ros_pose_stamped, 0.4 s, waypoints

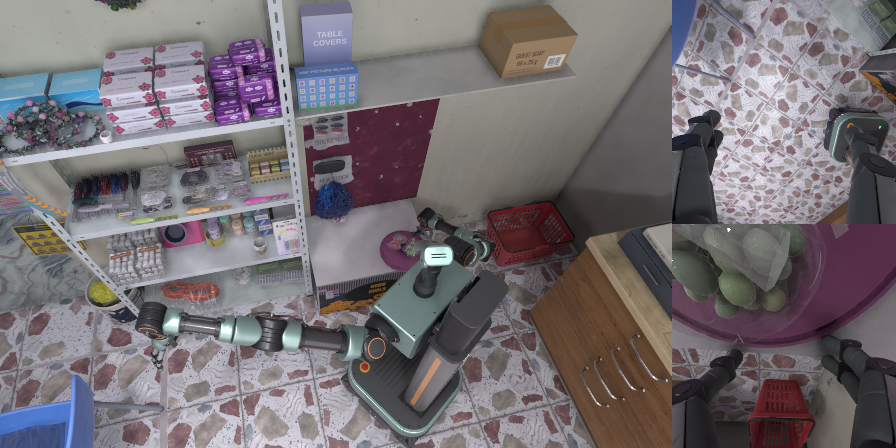R 337 -549 394, -5 -17 -98, 91 -41 2, 84, tips 0 -53 146, 12 48 147, -12 48 147. L 478 661 974, 0 0 -100, 0 -100 0, 126, tips 0 75 145, 12 -74 147, -12 -74 147. Camera -183 637 2286, 40 -41 -82, -71 -70 0
right_pose: {position: {x: 0.3372, y: -0.5493, z: 0.3943}, orientation: {x: 0.836, y: 0.542, z: -0.067, w: 0.056}}
right_gripper: {position: 0.0840}
right_thumb: {thumb_x: 0.0000, thumb_y: -0.0530, thumb_z: 0.1456}
right_index: {index_x: 0.0115, index_y: 0.0481, index_z: 0.1470}
right_middle: {middle_x: -0.0115, middle_y: 0.0482, middle_z: 0.1465}
left_pose: {position: {x: 0.4779, y: 0.6607, z: 0.9738}, orientation: {x: 1.000, y: -0.001, z: -0.001, w: 0.001}}
left_gripper: {position: 0.1261}
left_thumb: {thumb_x: 0.0000, thumb_y: 0.0751, thumb_z: 0.1454}
left_index: {index_x: 0.0115, index_y: -0.0741, index_z: 0.1465}
left_middle: {middle_x: -0.0115, middle_y: -0.0741, middle_z: 0.1465}

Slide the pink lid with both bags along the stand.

right_pose: {position: {x: 0.3338, y: -0.5532, z: 0.3937}, orientation: {x: 0.839, y: 0.537, z: -0.067, w: 0.054}}
right_gripper: {position: 0.0802}
right_thumb: {thumb_x: 0.0000, thumb_y: -0.0503, thumb_z: 0.1457}
right_index: {index_x: 0.0115, index_y: 0.0477, index_z: 0.1465}
right_middle: {middle_x: -0.0115, middle_y: 0.0486, middle_z: 0.1465}
left_pose: {position: {x: 0.4802, y: 0.6555, z: 0.9756}, orientation: {x: 1.000, y: -0.003, z: -0.001, w: 0.000}}
